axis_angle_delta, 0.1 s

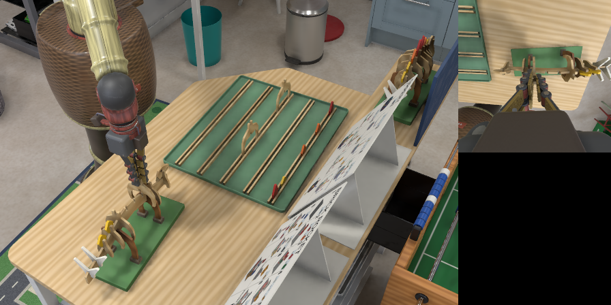R 647 -289 203, -1 1 -100, 36 -93 -1, 5. Base. Camera 1472 -710 1171, -53 47 -71, 69 72 -3

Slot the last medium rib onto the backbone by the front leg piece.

position: 0.0 0.1 -0.5; gripper: 0.0
base: 0.0 0.0 0.0
